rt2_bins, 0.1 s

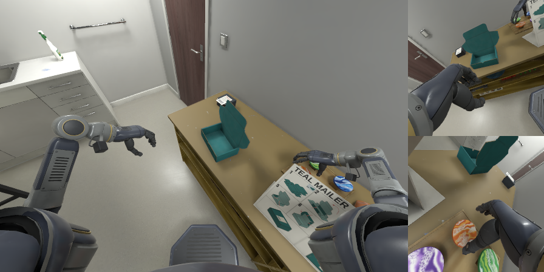R 424 -541 902, 0 1 -100, 66 75 1, 96, tips 15 -12 123, 21 104 125, 4 106 125, -13 106 122, -28 104 103. L 421 232 1097, -6 -18 -98, -70 71 -9, 45, tips 15 -17 125, 21 -77 125, 4 -77 125, -12 -78 122, -28 -80 109. Base. Head -1 51. Camera 109 -2 1561, 63 -1 -78, -1 -100 0

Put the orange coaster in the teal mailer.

0 128 128 127 128 128 127 0 128 128 128 128 128 128 128 128 128 128 128 128 128 128 128 128 128 128 128 128 128 136 128 128 128 128 128 128 128 128 128 128 128 128 128 128 128 128 128 128 128 128
